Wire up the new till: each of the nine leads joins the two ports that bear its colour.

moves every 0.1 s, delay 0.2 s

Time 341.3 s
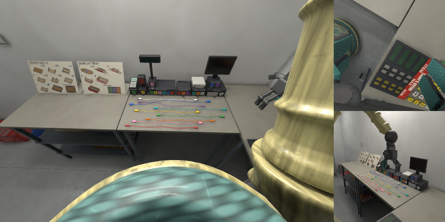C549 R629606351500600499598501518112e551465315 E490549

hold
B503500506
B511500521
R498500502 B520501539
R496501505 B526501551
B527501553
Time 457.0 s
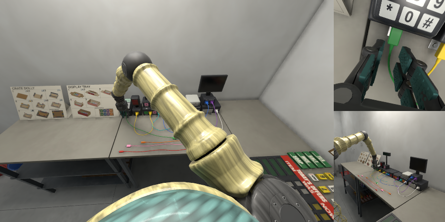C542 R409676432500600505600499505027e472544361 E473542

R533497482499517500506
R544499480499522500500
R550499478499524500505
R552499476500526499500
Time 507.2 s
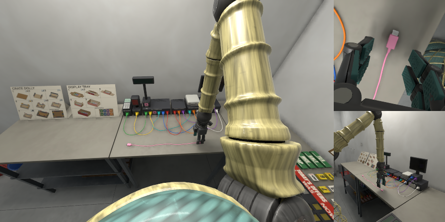C542 R558676371505600499508499400060e548498363 E473542

hold
R499507501500501499466
R499515501
R499521501500501500500
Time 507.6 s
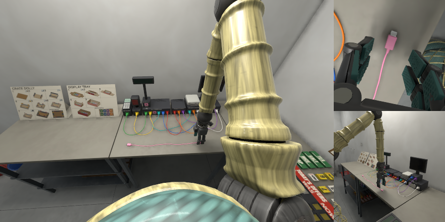C542 R558676371505600499508499400060e549498363 E473542

R500523501500502501500
R500520499
R500513499
R499506499
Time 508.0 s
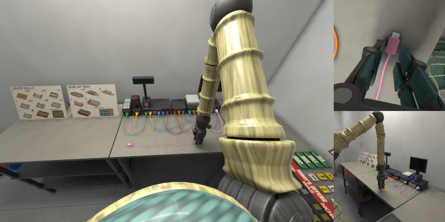C542 R558684371505600499505499400026e550506369 E473542

hold
hold
R500501500500500499474
hold
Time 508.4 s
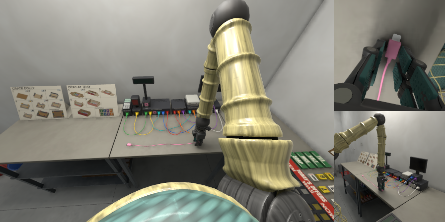C542 R558688371505600499505499400026e551510372 E473542

R500501500500500500500
hold
hold
hold
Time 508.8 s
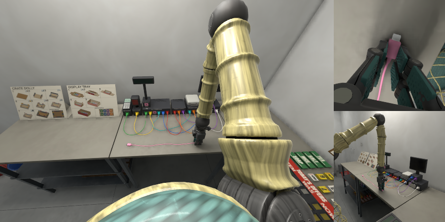C542 R558688371505600499505499400017e551510371 E473542

R500491500500499500500
R500480500500497500500
R499472500500493500500
R495470502500489500500
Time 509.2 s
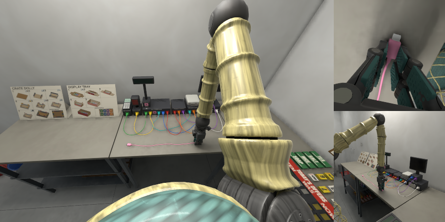C542 R558687371505600499506499400017e550508370 E473542

R484479509500487499500
R472491518500485499500
R460497527499481500500
R452497532500479501500
